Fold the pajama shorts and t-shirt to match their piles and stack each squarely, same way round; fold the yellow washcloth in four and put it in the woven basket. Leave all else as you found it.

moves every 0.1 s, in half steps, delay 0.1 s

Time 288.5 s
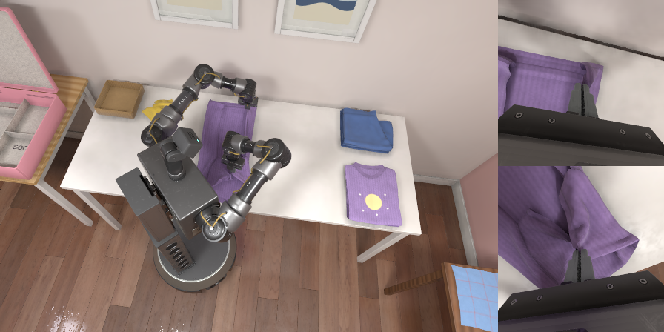C561 R491869446500600499592500460003e536771415 L511874560505591540599500488003e452786531

hold
hold
hold
hold
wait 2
R492504501500502500500 L494502501
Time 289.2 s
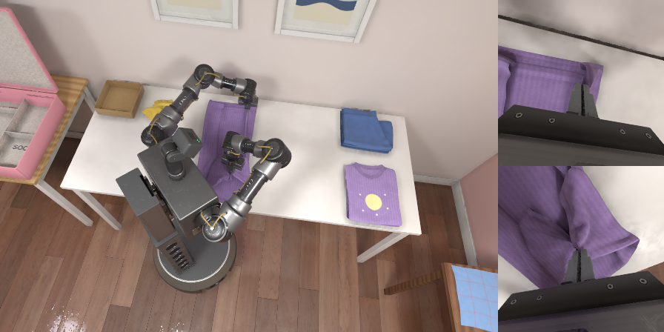C561 R491869446500600499592500460003e536771415 L511874560505591540599500488003e452786531

R482506504500504500500 L486504502
R471510509500506498500 L476508505
R465514512500506498500 L472512505
R461516513502508500500 L468514506
R459516513502508500500 L470514504
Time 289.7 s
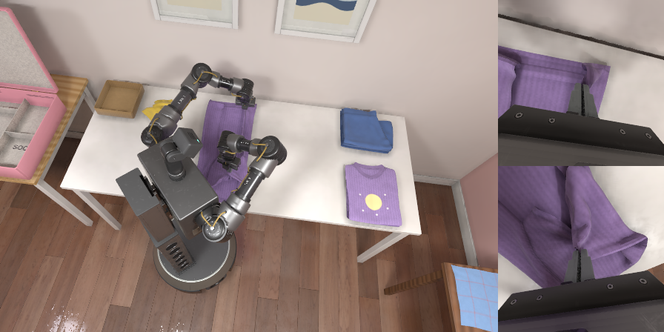C561 R485872448500600499590499457003e532773419 L506876561505591540599500488003e449787533

R461516513500508500500 L470514504
R461518513500508500500 L470516504
R463520512500508500500 L470518506
R463522512502506500500 L472518505
R463522512500506500500 L474518503
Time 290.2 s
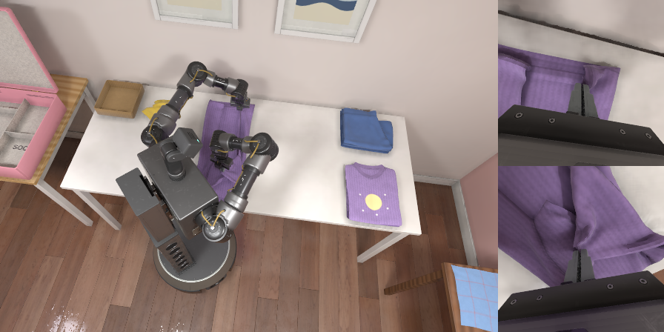C561 R475876451500600500587499451003e524778426 L499880562505591540599500488003e443788536

R465522512500506500500 L474518503
R471518511500506500500e484534518 L478516503
R479514507e498550514 L484512502500500498500
R488508503e507538507 L494506501
R496502500500502500500e502518504
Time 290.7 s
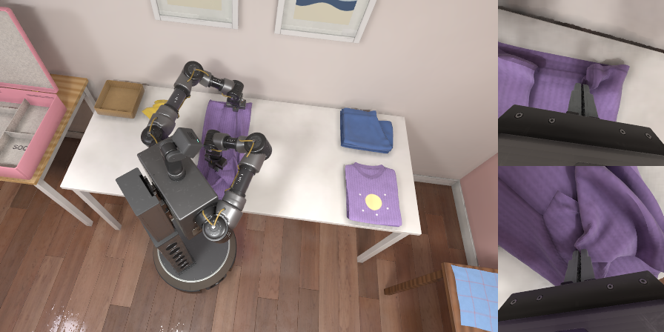C561 R468881454500600500585500447003e519787431 L494884563505591540599500487003e438791539

hold
R498500500
hold
hold
hold
R498502498e502512502 L498502498
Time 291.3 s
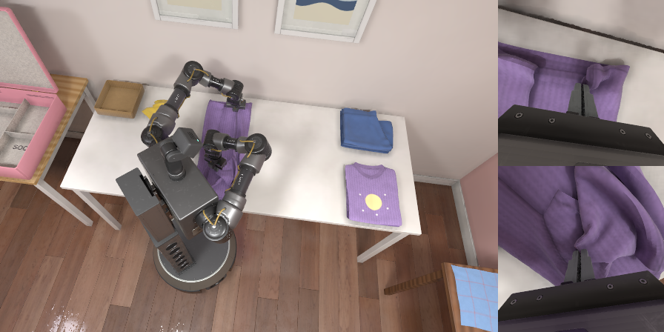C561 R468881454500600500584499447003e519788432 L494884563505591540599500487003e438790539

R494506497502500500500e508522501 L496504498
R493510495e506534503 L494508501502500502500e502498498
R493510495e506536503 L496506500
L498502500
R498502498500498500500
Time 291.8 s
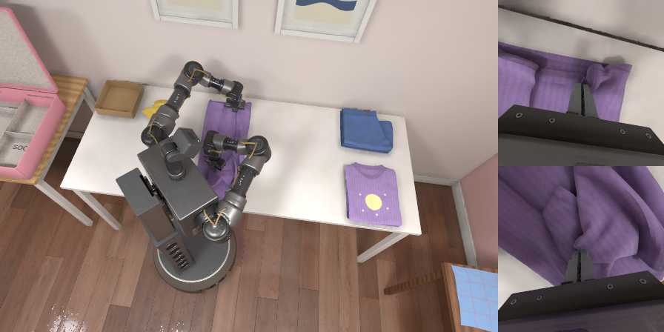C561 R467882453500600500585500447003e520794432 L493885563505591541599500487003e438790539

hold
L500502500
hold
hold
R500500500500502500519 L500500500500500500519
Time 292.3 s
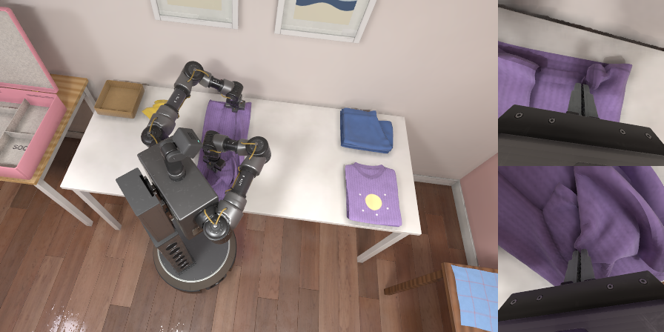C561 R466883453500600501585500447003e520795432 L493885563505591541599500487003e438790539

hold
hold
hold
hold
hold
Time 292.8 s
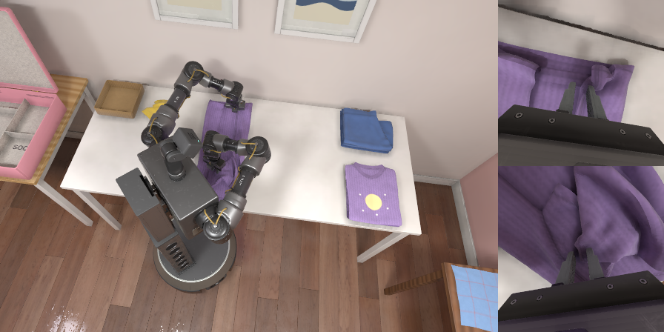C561 R466883453500600500585500447022e520795432 L493885563505591541599500487022e438791539

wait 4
R496492498e506508499 L496490498
R494482499e504516502 L492480497498500500500
R496470500e504486498 L489468495
R500460504500502500500e499454494 L489460495496500500500
R509456505498504500500e501434488 L489456493496500500500
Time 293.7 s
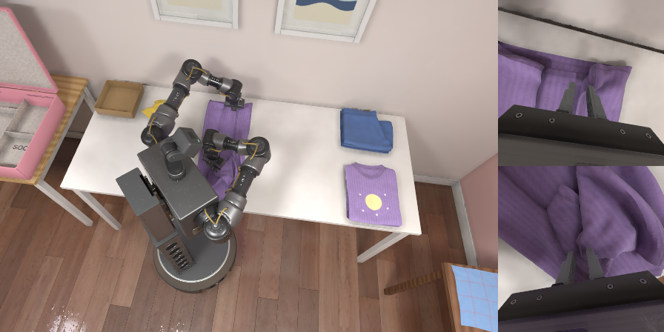C561 R466879453500600501584500446022e520795432 L491881562505591540599500487022e436788539

R517454506498506500500e504430483 L493452491496500500500
R521456508500506500500e508428479 L493456491496500500500
R523456507500506500500e505432477 L495458491494500501500
R521454508500506500500e507442477 L495456491494500501500
R519456506500506500500e507450477 L495456491494500501500
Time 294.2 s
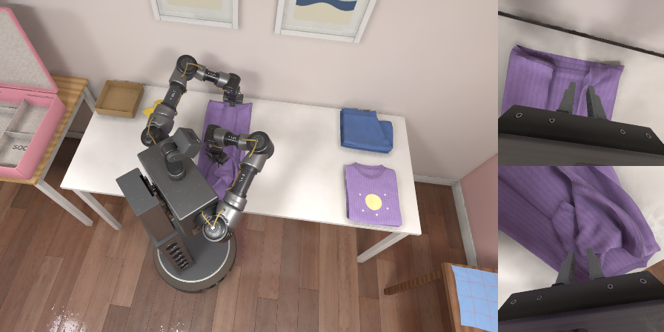C561 R470867455500600500582500442022e520778428 L489870560505593536599500487022e432781539

R517464504500506502500e504456479 L495464493
R513474505e500464484 L495474495
R508486503 L498486498498500500500
R502494502
L500500500
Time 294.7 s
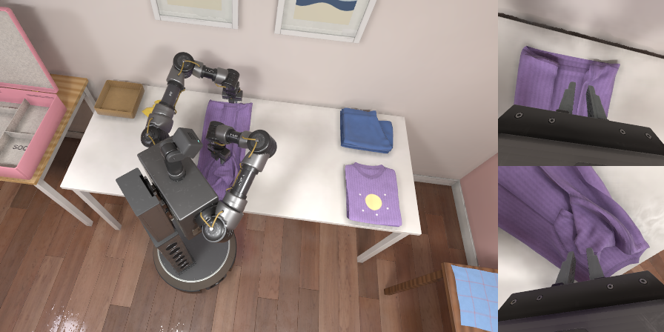C561 R473861456499600500580501440022e521769424 L489863559505594534599500487022e429777539

hold
hold
hold
R510498513502506500518 L494498499498494500519
R522496530504514500500 L486494500496488498500
R536494548506524501500 L476490499496480496500
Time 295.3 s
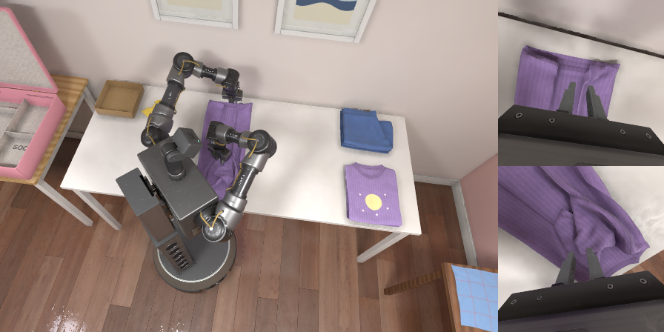C561 R474860457499600501579501439022e521769424 L488863559504594533599500488024e429777539

R545492561508528503500 L470488498493474495500e472488503
R550492569510532503500 L465488496491472493500e474478499
R553490570510532501500 L466488498491470493500
R553490570510532501500 L465488496491470495500
R553490570510532501500 L463488496491470495500
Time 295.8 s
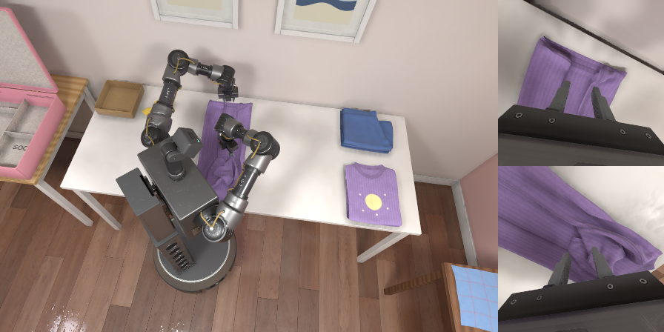C561 R484859472498600507562507422040e524770423 L481860558502596528599495510041e423774539

R553492572510532503500 L464488498489470495500
R551492571510532503500 L466486498489470493500e464490502
R553490570512534503500 L467486496491472493500e466482498
R551490571512534501500 L467486496491472495500e466484498
R553490570512532501500 L465486496491470495500
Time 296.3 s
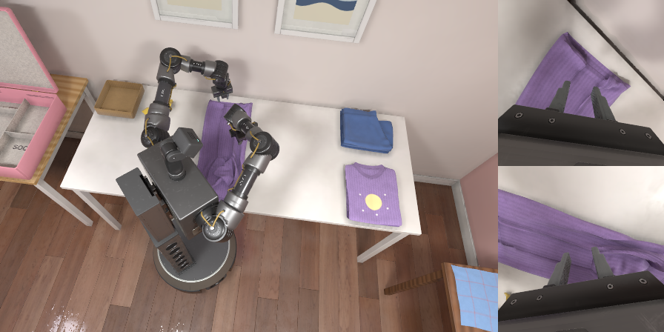C561 R497856489499599516538515409040e524773424 L472857558501598521593492535041e414772540

R548492569510530501500 L468488498491472495500
R543492559508526501500 L471492497491476495500
R531494543506520501500 L480492498494482497500
R517496522 L488494497
hold
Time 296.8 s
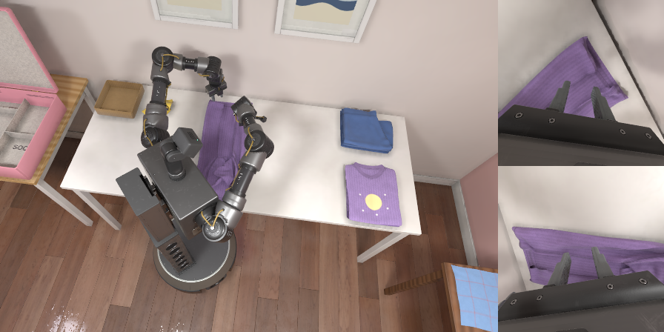C561 R509854505503597522515522404040e519777429 L465855557502599514583491555041e406772541

hold
R500498500
hold
hold
R502500498 L502500500
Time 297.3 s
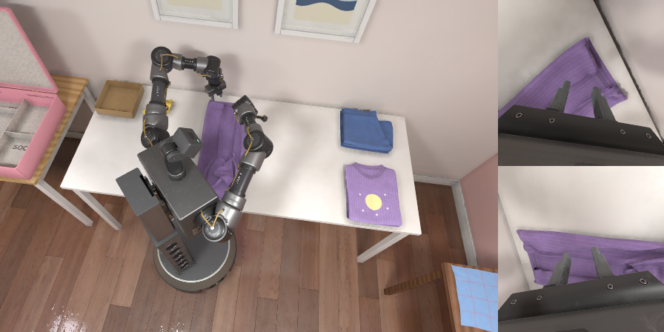C561 R510854506503597523514523404040e518777429 L464854557501599514582491556041e405772541

R502500498500502500500 L504500498 B501500501
R502500496 B501500502
L504500498 B501500504
R504500496 L504500498 B501500505
R503500494500502500500 L505498495500502500500 B502500507
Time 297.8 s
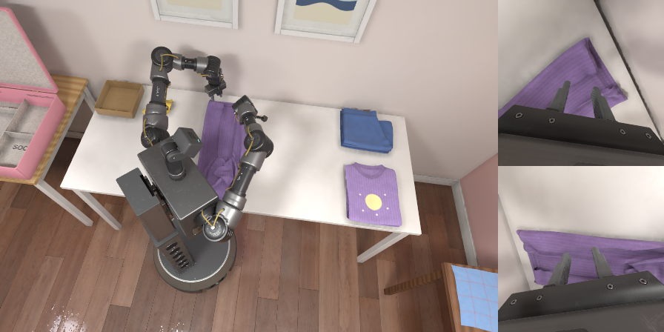C561 R509854506503597523514523404040e519777430 L464854557501599514582491557041e405772541

R505500489 L509498493 B502500508
R507500487500502500500 L513498492500504500500 B503500508
R510500485500504500500 L517500492500504500500 B503500509
R512500484 L519500492500504500500 B503500511
R514500482500504500500 L521500489500504500500 B503500512
